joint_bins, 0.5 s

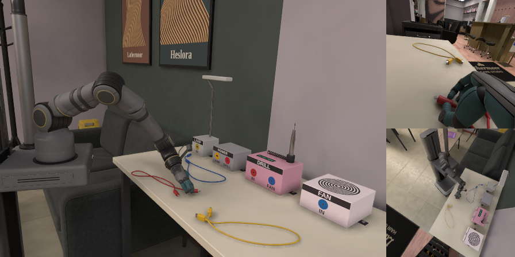R joints 39 59 39 102 70 -67 5, 543 -175 5, 56 -17 -81, -28 -96 0, 3, tips 15 27 91, 16 48 92, 6 37 62. Torso joints 538. Base. Camera 277 -1050 460, 27 93 -23, 96 -27 4

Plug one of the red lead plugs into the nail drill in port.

128 127 128 128 128 128 128 0 129 132 125 129 125 125 128 128 125 128 128 128 128
